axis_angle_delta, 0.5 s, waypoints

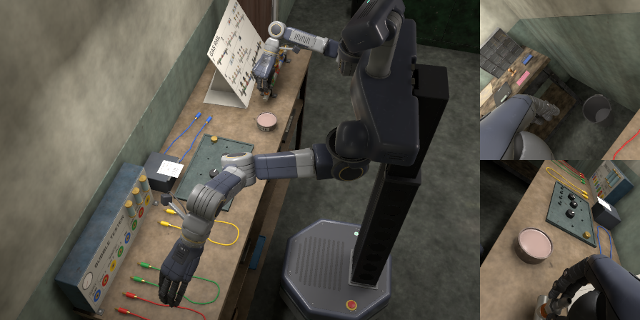R 409 -385 78, -2 2 -100, 36 93 1, 13, tips 14 30 125, 25 58 125, 6 58 125, -10 43 55, -22 42 51. L 452 609 341, 0 -1 -100, -41 -91 1, 96, tips 15 12 123, 21 -106 124, 4 -106 125, -13 -107 122, -28 -104 102. Base. Camera 166 1071 1428, 16 -61 -78, -98 -21 -3

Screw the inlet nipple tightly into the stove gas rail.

right position: -0.1 0.0 -0.9; rotation: -0.75 -0.62 -0.25 0.1; gripper: 0.0; thumb: 0.3 2.3 -0.8; index: -0.3 -1.3 -0.5; middle: 0.0 -0.9 -0.4; ring: 0.0 0.0 0.0; little: 0.1 -0.1 0.1
left position: 0.0 0.1 0.0
base: 0.0 0.1 0.0
